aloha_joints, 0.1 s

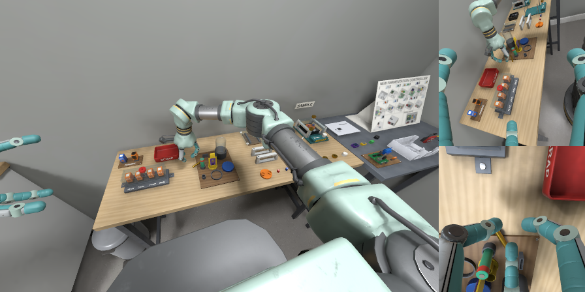R joints 87 11 -98 67 -114 90 -120, 592 -22 64, 2 10 -99, 86 -52 -3, 32, tips 0 -23 146, 20 12 147, -23 13 146. L joints 14 66 21 123 -84 89 -139, 379 278 323, 33 -85 -42, -91 -41 9, 142, tips 0 82 147, 71 -41 147, -71 -41 147. Torso joints 393. Base. Camera 104 -23 581, 68 -23 -70, -31 -95 0
[0.239, 1.153, 0.367, 2.150, -1.463, 1.561, -2.422, 1.00, 0.000, 0.082, 0.147, 0.071, -0.041, 0.147, -0.071, -0.041, 0.147, 1.517, 0.194, -1.702, 1.170, -1.997, 1.576, -2.090, 0.23, 0.000, -0.023, 0.146, 0.020, 0.012, 0.147, -0.023, 0.013, 0.146, 0.393, 0.000, 0.000, 0.000]

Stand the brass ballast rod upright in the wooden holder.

[0.238, 1.152, 0.369, 2.150, -1.463, 1.562, -2.424, 1.00, 0.000, 0.082, 0.147, 0.071, -0.041, 0.147, -0.071, -0.041, 0.147, 1.579, 0.132, -1.836, 1.246, -2.099, 1.620, -2.097, 0.23, 0.000, -0.022, 0.147, 0.020, 0.012, 0.147, -0.024, 0.013, 0.147, 0.393, 0.000, 0.000, 0.000]
